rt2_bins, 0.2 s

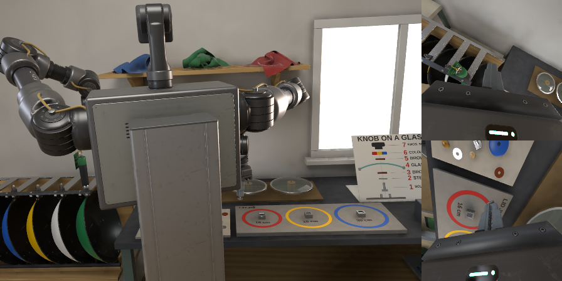R 432 -330 906, 1 1 -100, 97 25 1, 4. L 633 200 1169, 71 0 -71, -1 -100 0, 0. Base. Camera -852 98 1497, 94 -23 -26, -25 -97 -5

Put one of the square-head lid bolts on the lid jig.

0 112 96 128 128 129 103 255 128 128 128 128 128 128 254 128 128 128
